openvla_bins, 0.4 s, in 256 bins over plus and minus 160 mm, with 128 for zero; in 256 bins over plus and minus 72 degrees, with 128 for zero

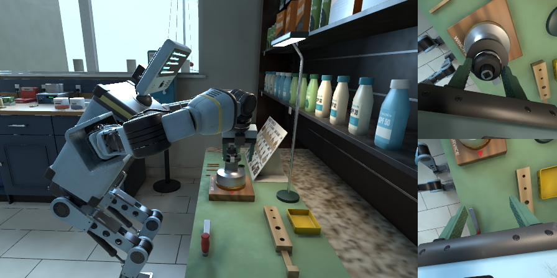R 100 64 858, 1 85 53, 100 2 -4, 78. L 105 43 1105, -1 96 28, 74 19 -64, 55. Base. Camera 559, 1 -96 -28

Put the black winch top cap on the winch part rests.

128 128 128 128 128 128 180 128 128 128 127 209 151 127 128 128 128
